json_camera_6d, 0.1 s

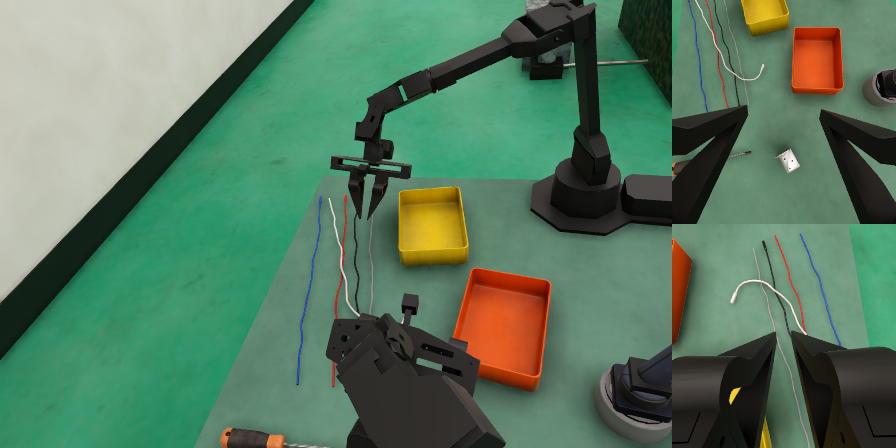R 56 -21 876, -10 97 23, -95 -16 25, 14. L 95 149 543, 32 19 93, 91 19 -36, 66. Camera 728, -18 -73 -66
{"right": {"position": [0.056, -0.021, 0.876], "rotation": [-0.283, 0.190, -0.940, -0.954, -0.160, 0.255], "gripper": 0.014}, "left": {"position": [0.095, 0.149, 0.543], "rotation": [0.243, -0.964, 0.108, 0.914, 0.190, -0.357], "gripper": 0.066}}

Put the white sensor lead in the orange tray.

{"right": {"position": [0.033, 0.013, 0.888], "rotation": [-0.173, 0.206, -0.963, -0.982, -0.105, 0.154], "gripper": 0.014}, "left": {"position": [0.095, 0.149, 0.543], "rotation": [0.243, -0.964, 0.110, 0.915, 0.191, -0.356], "gripper": 0.066}}
